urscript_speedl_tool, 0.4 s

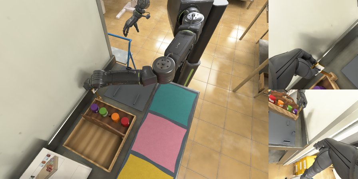R -39 635 867, 0 100 0, -90 0 -43, 81, tips 13 -10 103, 18 89 104, 3 90 105, -11 90 102, -24 88 86. L -263 690 438, -4 100 0, 88 3 -48, 3, tips 12 -31 104, 20 -46 105, 5 -46 105, -9 -36 47, -18 -35 43. Base. Camera 857, -3 85 52, 100 3 0

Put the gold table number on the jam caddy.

speedl(in_tool([0.000, 0.000, 0.000, 0.00, 0.00, 0.00]), a=5) # right
rq_move(0) # right
set_thumb([0.000, 0.000, 0.000]) # right
set_index([0.000, 0.000, 0.000]) # right
set_middle([0.000, 0.000, 0.000]) # right
set_ring([0.000, 0.000, 0.000]) # right
set_little([0.000, 0.000, 0.000]) # right
speedl(in_tool([0.000, 0.003, 0.032, 0.00, 0.00, 0.00]), a=5) # left
rq_move(255) # left
set_thumb([0.000, 0.000, 0.000]) # left
set_index([0.000, 0.000, 0.000]) # left
set_middle([0.000, 0.000, 0.000]) # left
set_ring([0.000, 0.000, 0.000]) # left
set_little([0.000, 0.000, 0.000]) # left
set_base([0.000, 0.000, 0.000])
